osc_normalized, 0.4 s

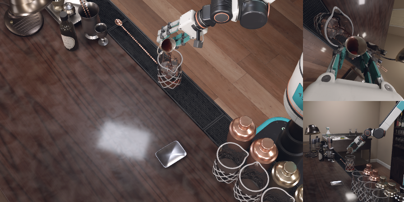R 483 -444 1243, 47 -50 -73, 50 -53 68, 47. Camera 1144 314 2531, -30 -40 -87, -78 63 -2

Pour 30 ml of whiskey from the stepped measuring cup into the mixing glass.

[0.006, 0.018, 0.020, -0.196, 0.056, 0.002, 0.38]
